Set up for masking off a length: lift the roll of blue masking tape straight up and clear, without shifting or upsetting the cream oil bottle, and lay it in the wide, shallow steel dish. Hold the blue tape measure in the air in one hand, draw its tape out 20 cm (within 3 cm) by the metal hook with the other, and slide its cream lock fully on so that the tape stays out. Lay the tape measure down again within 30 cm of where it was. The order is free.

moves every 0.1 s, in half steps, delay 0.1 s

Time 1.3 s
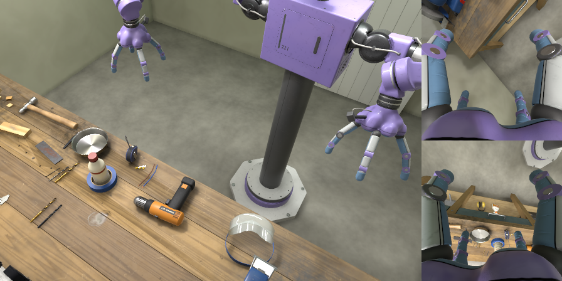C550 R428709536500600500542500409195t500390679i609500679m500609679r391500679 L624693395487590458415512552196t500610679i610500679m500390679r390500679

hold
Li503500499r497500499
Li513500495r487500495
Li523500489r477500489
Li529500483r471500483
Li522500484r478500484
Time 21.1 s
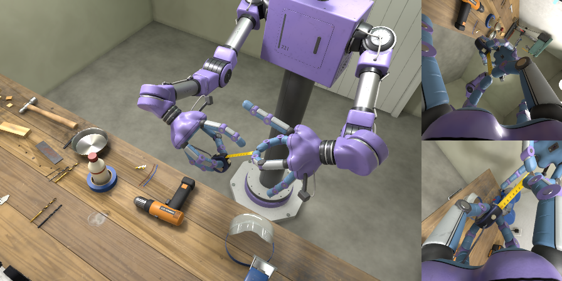C550 R513690394575546453458478412019t500481678i596500681m501520679r445500674 L538669384419546537449477417007t500513663i638500664m498486663r361500664

L575482457509504512500
L571486458509504512500t500497498m503505497
L566490459507502511500
L557494466505502509500
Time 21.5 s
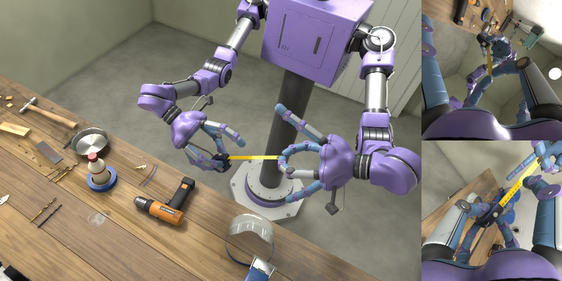C550 R513690394575546452457478412019t500481678i596500681m501520679r449499672 L554664374417535542449477417007t500513663i638500664m498486663r361500664

L545496473504502507500
L524498483504502505500
L509500494
hold
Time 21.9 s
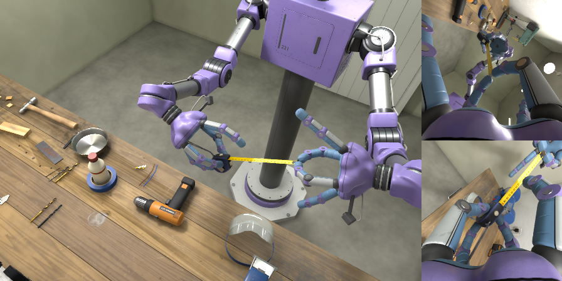C550 R513690394575546452457478412019t500481678i596500681m501520679r450499672 L560663371416531544448477418007t500513663i638500664m498486663r361500664

hold
Ri496500499
Ri483500503 Lm504505496
Ri483500502
Ri491500503
Ri492500503
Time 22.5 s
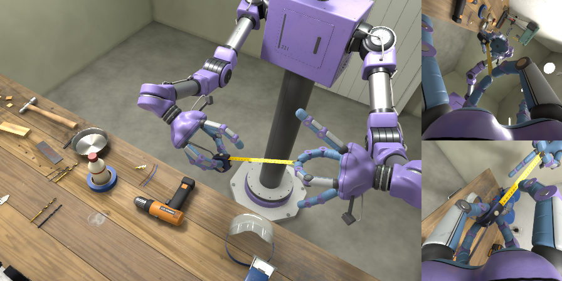C550 R513690394575546452457478412019t500481678i581500683m501520679r450499672 L560663371416531544448477417007t500513663i638500664m498486663r361500664

Ri492500503
Ri489500502
Ri488500501
Ri487500501
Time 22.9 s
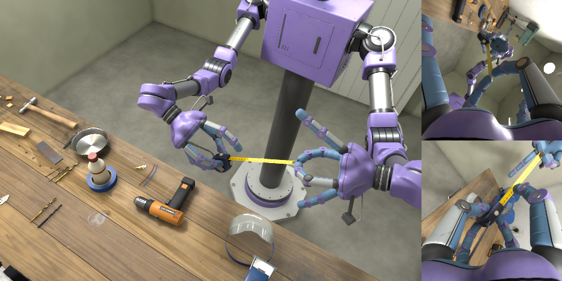C550 R513690394575546452457478412019t500481678i571500686m501520679r450499672 L560663371416531544448477417007t500513663i638500664m499486663r361500664

hold
hold
hold
Ri486500498
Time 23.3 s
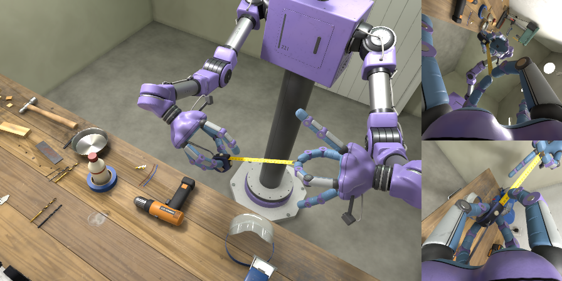C550 R513690394575546452457478412019t500481678i561500687m501520679r451499672 L560663371416531544448477417007t500513663i638500664m499486663r361500664

Ri487500499
Ri488500500
Ri490500500
Ri489500499
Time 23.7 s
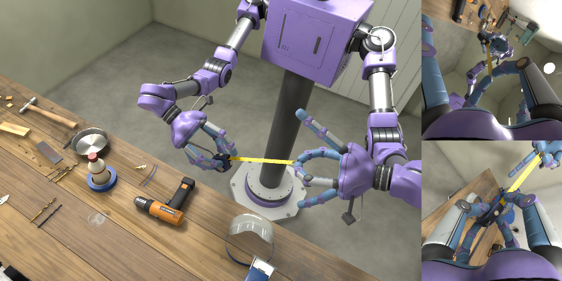C550 R513690394575546452457478412019t500481678i547500686m501520679r451499672 L560663371416531544448477417007t500513663i638500664m499486663r361500664

Ri488500498
Ri488500498
hold
Ri488500497
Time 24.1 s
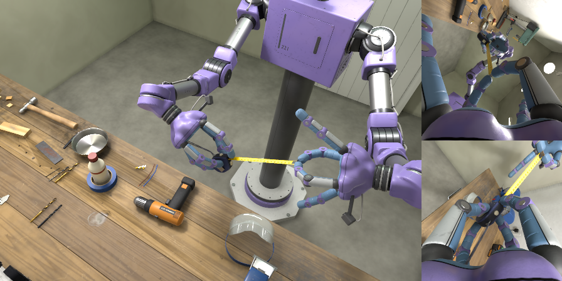C550 R513690394575545452457478412019t500480678i538500686m500519679r450499672 L560663371416531544448477417007t500513663i638500664m499487663r361500664

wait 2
Lt500499499m502502498r499500499
Lt500499500m500501500r499500500
Lt500502500m500498500r499500500
Lt500503500m500497500
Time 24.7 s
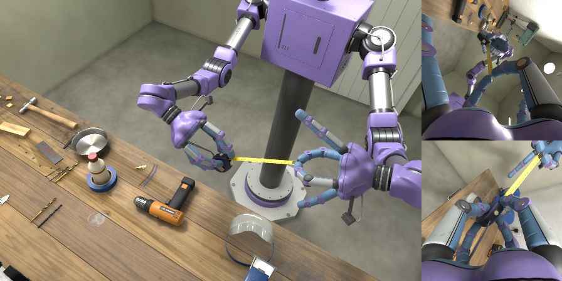C550 R513690394575545452457478412019t500480678i538500686m500519679r450499672 L560663371416531544448477417008t500514663i638500664m499486663r361500664

hold
Li501500499r499500499
L506496498i505500497r495500496
L515492494i506500495m501500500
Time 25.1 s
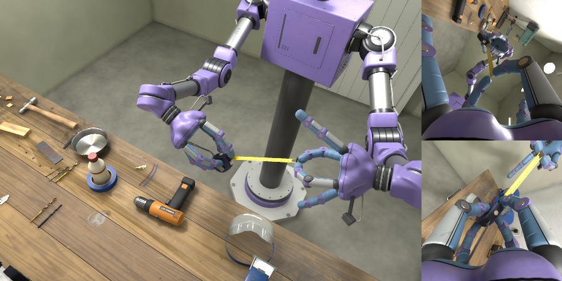C550 R513690394576544452457478412019t500480678i538499686m500519679r450499672 L561663371416531544448477417013t500516663i639500663m499484663r363500665

L516492491i505500496
Li503500497r495500495
hold
Lr496500496
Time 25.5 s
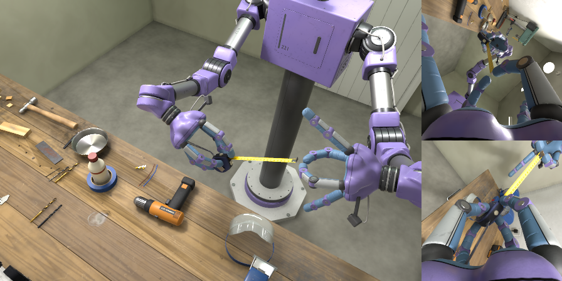C550 R513690394576544452457478412019t500480678i538499686m500519679r450499672 L563662370416531544448477417013t500516663i645500658m500484663r358500661

Li501500499
L502504499501494502500r495500496
L504514499500486508500r495500496
R500498500 L508524498502478514500
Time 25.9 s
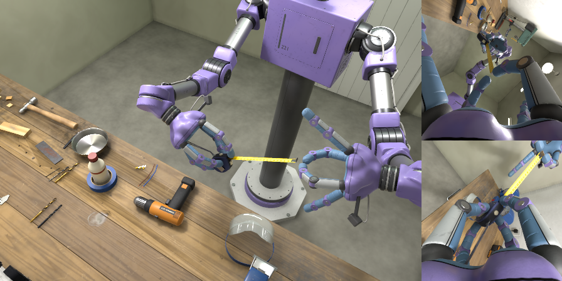C550 R513690394576544452457478412019t500480678i538499686m500519679r450499672 L563663369413529540453476415013t500516663i646500657m500484663r355500659

L508528498503474520500
L508530498504472522500
L508532498502470522500
L504534499502468522500
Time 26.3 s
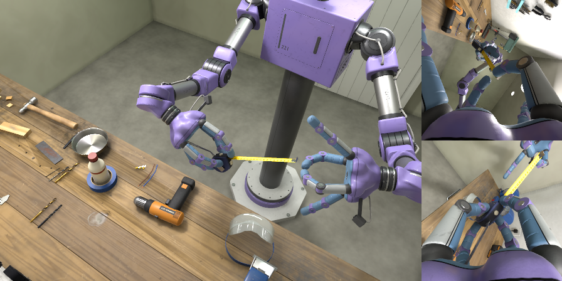C550 R512689394576544452457478412019t500480678i538499686m500519679r450499672 L564669368404516521475472407013t500516663i646500657m500484663r355500659

L498536501502470522500
L475538509503476518500
L443540520503486510500
L421542528
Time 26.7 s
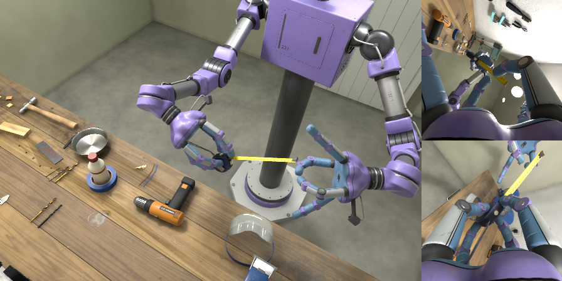C550 R513689394576544452458478412019t500480678i538499686m500519679r450499672 L558677370400504505494471404013t500516663i646500657m500484663r355500659

L413540530501500502500
L413540530
L413540530
L417536529
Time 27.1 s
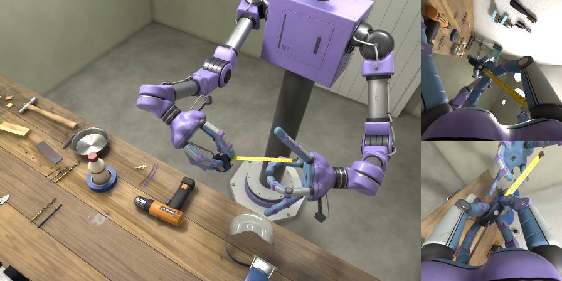C550 R513690394576544452458478412019t500480678i538499686m500519679r450499672 L540686376400503505495471404013t500516663i646500657m500484663r355500659

L421530528
L430522525
L444516522
L459508517
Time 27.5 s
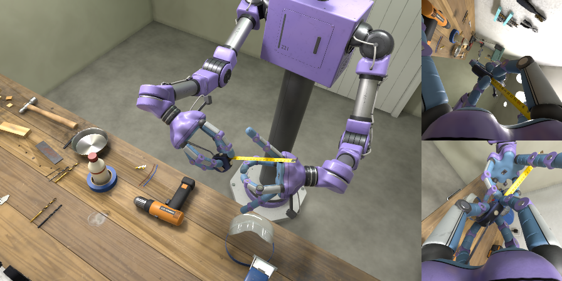C550 R512690394576544452458478412019t500480678i538499686m500519679r450499672 L526690381400503505495471404013t500516663i646500657m500484663r355500659

L470504512
L480498510
L489492507
L493486506
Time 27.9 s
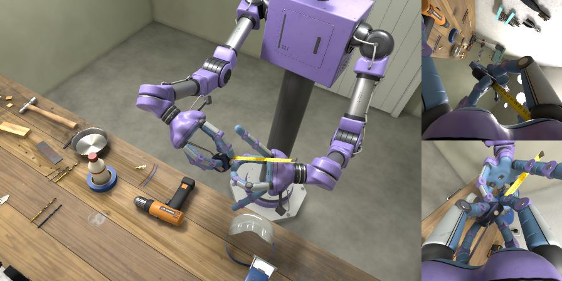C550 R512689394576544452457478412019t500480678i538500686m500519679r450499672 L520691383400503505494471404011t500516663i646500657m502485662r355500659

L493484506
L492482508m497498502
L492482508m496496503
L491484506
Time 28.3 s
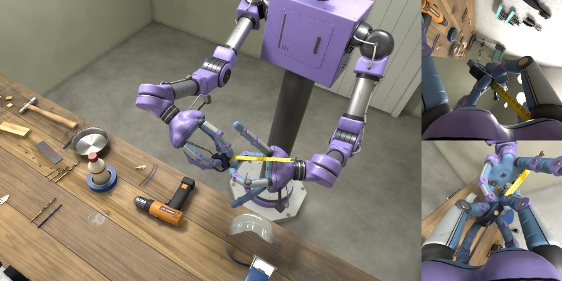C550 R512689394576544452457478412019t500480678i538500686m500519679r450499672 L519688384400503505494471404009t500516663i646500657m502487660r355500659

Lm496494505
L500498500501498502500m495493505
L508506492m495492506
L517516487m495492506
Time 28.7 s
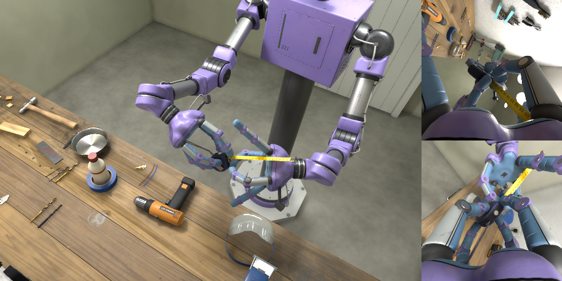C550 R512689394576544452457478412019t500480678i538499686m500519679r450499672 L520688384400503505495471404011t500516663i646500657m500485662r355500659

L525522485
L529526486m500498501
L534526487m502503498
L526522491m503504497
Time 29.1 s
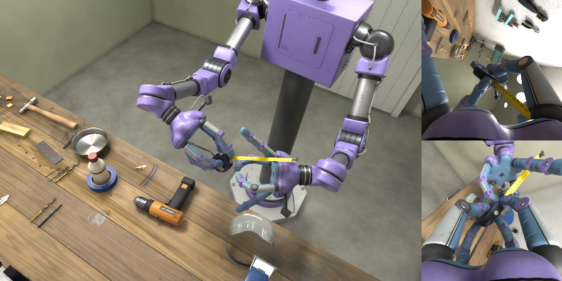C550 R513690394576544452457478412019t500480678i538499686m500519679r450499672 L525693381400503504495471404016t500516663i646500657m498480665r355500659

L513510494
hold
hold
hold
R488508503506508500500 L524506498
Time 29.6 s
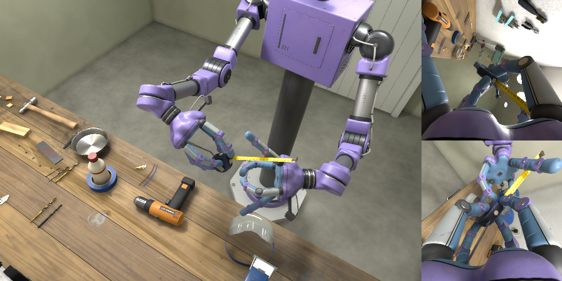C550 R513690394576544452457478412019t500480678i538499686m500519679r450499672 L527694380400503504495471404013t500516663i646500657m500483663r355500659

R475518509510518499500 L551508496
R466528513514528498500 L568500492
R458534514520534499500 L571488487
R449542518524540498500 L574480484
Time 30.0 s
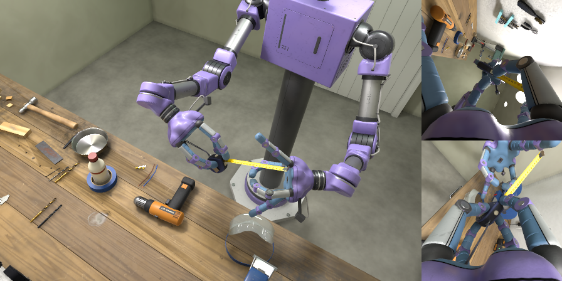C550 R507694395568548445444486418019t500480678i538499686m500519679r450499672 L538695379400503504495471404013t500516663i646500657m500483663r355500659

R446546521524546498500 L574478482
R442552524527550499500 L568480484
R440552523527552499500 L562482485
R440552525524552498500 L553484488
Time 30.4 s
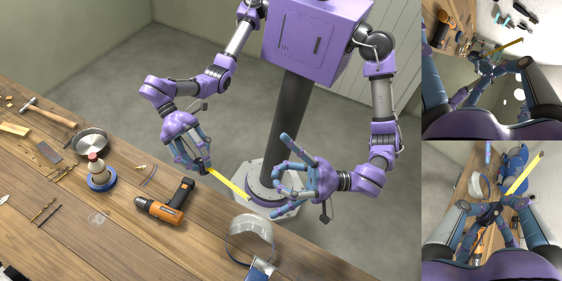C550 R494705399548559435419500441019t500480678i538499686m500519679r450499672 L553690375400503504495471404013t500516663i646500657m500483663r355500659

R443550526524552498500 L541486491
R443550526523552500500 L523494494
R445550525523554500500
R445552525523554500500
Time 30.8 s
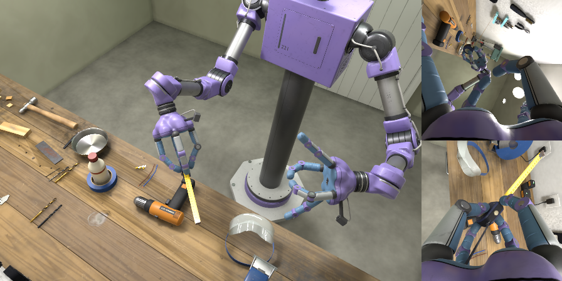C550 R480716405522570432403509477019t500480678i538500686m500519679r450499672 L561688374400503504495471404013t500516663i646500657m500483663r355500659

R447550525523554500500
R447552527523554500500
R448552529521554501500
R448554529521554501500
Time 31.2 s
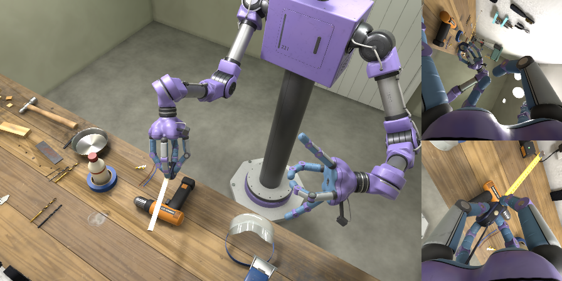C550 R467728411497581441402510519019t500480678i538500686m500519679r450499672 L561688374400503504495471404013t500516663i646500657m500483663r355500659

R450552528521554501500
R450550528521554502500
R454552527519550503500
R464556520513538503500
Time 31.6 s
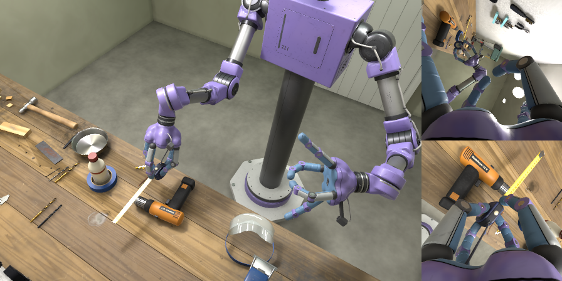C550 R455739418476588459418504556019t500480678i538500686m500519679r450499672 L561688374400503504495471404013t500516663i646500657m500483663r355500659

R476558513509524502500
R489552505507512502500
R498542501502504501500
R502530499
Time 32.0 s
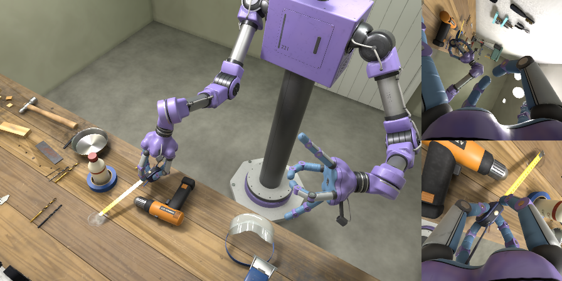C550 R451750420470590469428500569019t500480678i538500686m500519679r450499672 L561688374400503504495471404013t500516663i646500657m500483663r355500659

R501522502
R500512500
hold
hold
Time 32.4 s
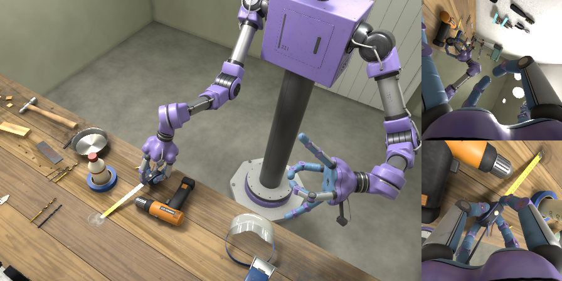C550 R451755420470590469428500569019t500480678i538499686m500519679r450499672 L561688374400503504495471404013t500516663i646500657m500483663r355500659

Rt500508493i510500501m498484489r500500499
Rt500491498i517500503m500507500r491500500
Rt500491498r487501502
Rt500491498i517501502m500507500r485501503
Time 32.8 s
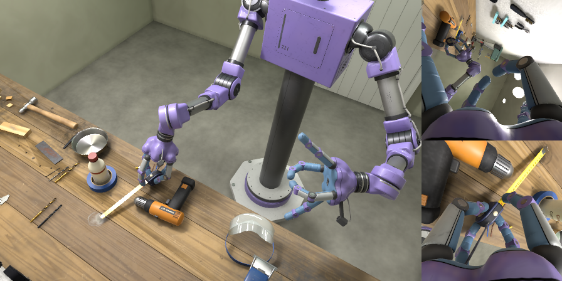C550 R451755420470590469428500569029t500474676i552499688m500522678r443499673 L561688374400503504495471404013t500516663i646500657m500483663r355500659

Rt500489499i507501499m500507500r495501503
Rt500484502i507500499m500507500r503500503
Rt500481503i507500498m500507499r506500503
Rt500479503i507500498m500507499r505500502
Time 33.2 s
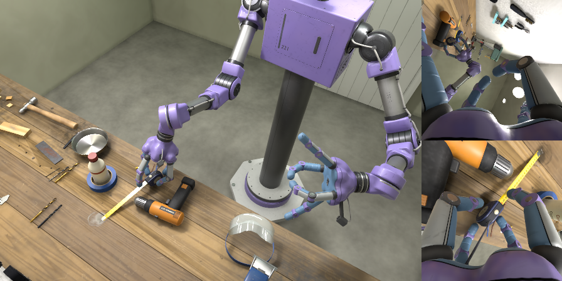C550 R451755420470590469428500569055t500456678i562500687m500531677r439499677 L561688374400503504495471404013t500516663i646500657m500483663r355500659

Rt500480501i507500498m500509500r503501502
Ri507500498m500510502
Ri507500498m500511502
Ri507500497m500511501r501500500
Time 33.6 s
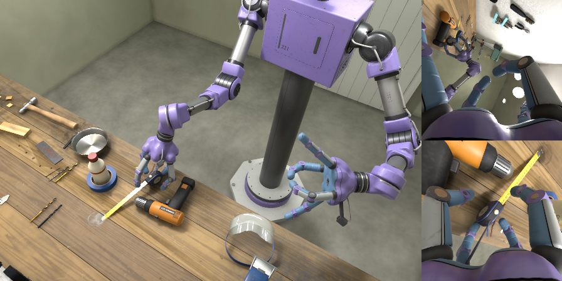C550 R451755420470590469428500569086t500436679i570500685m500541678r442500679 L561688374400503504495471404013t500516663i646500657m500483663r355500659

R501498502t500493500i500500494m500529501r487500500 Lt500506500m500495500
R508484506t500482500i511500495m500538500r475500500 Lt500518500m500483500
R513466511t500472500i522500497m500543500r466500500 Lt500519506m500478508
R519444516t500472500i528500499m500535499r469500500 L500498500t500518510
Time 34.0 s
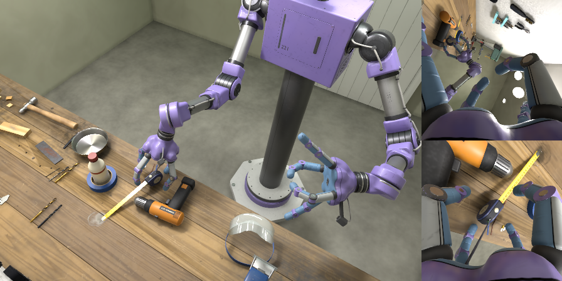C550 R452751422470590469428500569143t500418679i582500680m500580680r419500680 L561688374400503504495471404042t500532665i646500657m500470665r355500659

R522430519m500521499r480500499 Lt500509507
R524418520t500491500 Lt500506504
R524412520t500497500 Lt500501500
R522410527498504499500
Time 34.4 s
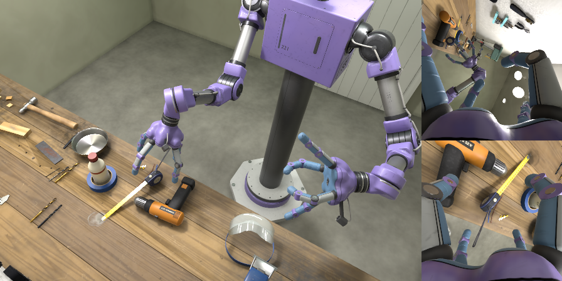C550 R457735426469590468428500569182t500399679i600500679m500600679r400500679 L561688374400503504495471404061t500541672i646500657m500461671r355500659

R516414537493508498500
R495424549485510500500 Lt500498499
R469434554480512503500 Lt500499499
R442454547479514506500
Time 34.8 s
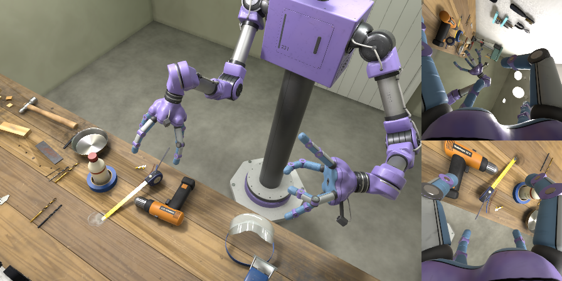C550 R457719434467587463432505573182t500399679i601500679m500601679r400500679 L561688374400503504495471404059t500540671i646500657m500461671r355500659

R421470530477512508500
R410494512474514505500
R406514499471518500500
R409532487467522494500
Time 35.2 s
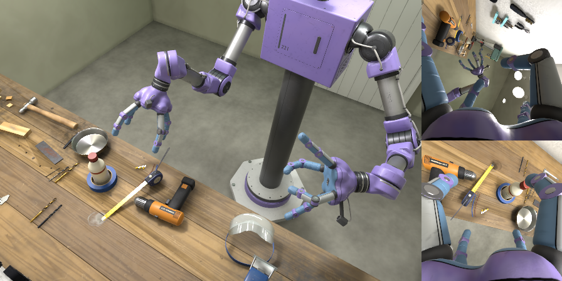C550 R438715438459577450441519578182t500399679i601500679m500601679r400500679 L561688374400503504495471404059t500540671i646500657m500461671r355500659

R412542482464524491500
R415548484462526490500
R419548483462526492500
R427544483467524494500
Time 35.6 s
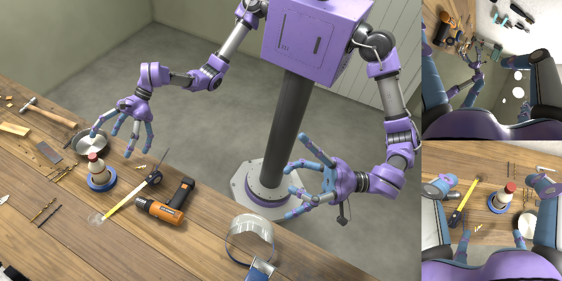C550 R420724434455566440458544580182t500399679i601500679m500601679r400500679 L561688374400503504495471404059t500540671i646500657m500461671r355500659

R435536482470520498500
R444530484475516501500
R455526487482512501500
R475516490490508503500
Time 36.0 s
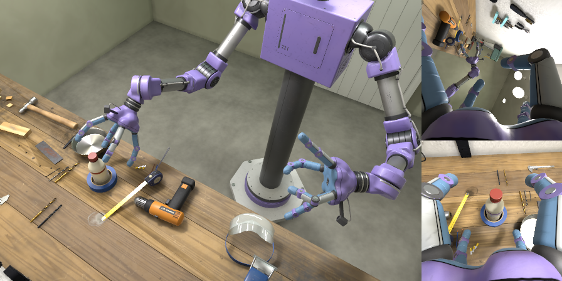C550 R407730430449556435469559575182t500399679i601500679m500601679r400500679 L561688374400503504495471404059t500540671i646500657m500461671r355500659

hold
hold
R500502500
hold
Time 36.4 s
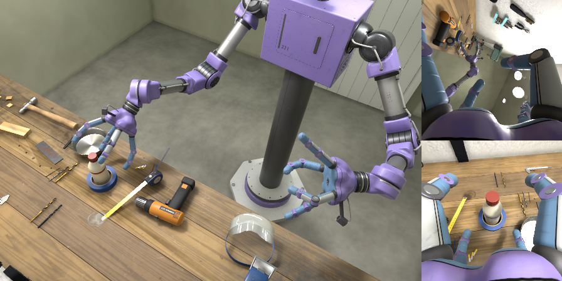C550 R406731430447554435470559575182t500399679i601500679m500601679r400500679 L561688374400503504495471404059t500540671i646500657m500461671r355500659

hold
R488524487
R474548472
R467556463
